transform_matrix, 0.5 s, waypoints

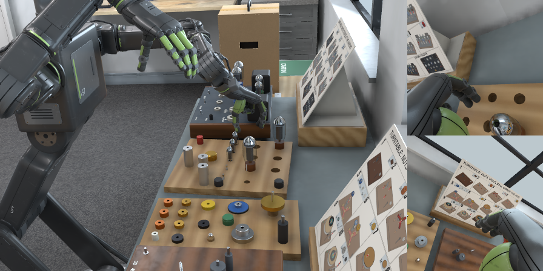R 422 -339 452, 0 0 -100, 97 -26 0, 96, tips 15 -12 123, 21 106 124, 4 106 125, -13 107 122, -28 104 102. L 557 32 155, 0 0 -100, -85 -53 0, 57, tips 15 -11 124, 23 -82 126, 7 -83 125, -10 -40 66, -21 -39 59. Base. Camera 650 -1253 735, -16 89 -42, 99 14 -7
right matrix: 0.259 0.966 -0.003 0.422 0.966 -0.259 0.001 -0.339 0.000 -0.003 -1.000 0.452; gripper: 0.096; thumb: 0.015 -0.012 0.123; index: 0.021 0.106 0.124; middle: 0.004 0.106 0.125; ring: -0.013 0.107 0.122; little: -0.028 0.104 0.102
left matrix: 0.528 -0.849 0.000 0.557 -0.849 -0.528 -0.003 0.032 0.002 0.002 -1.000 0.155; gripper: 0.057; thumb: 0.015 -0.011 0.124; index: 0.023 -0.082 0.126; middle: 0.007 -0.083 0.125; ring: -0.010 -0.040 0.066; little: -0.021 -0.039 0.059
base: 0.000 0.000 0.000

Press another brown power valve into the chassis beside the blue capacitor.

right matrix: 0.248 0.969 0.000 0.422 0.969 -0.248 0.003 -0.338 0.003 0.000 -1.000 0.453
left matrix: 0.549 -0.836 0.006 0.560 -0.836 -0.549 -0.002 0.014 0.005 -0.004 -1.000 0.151; index: 0.023 -0.083 0.126; middle: 0.007 -0.082 0.125
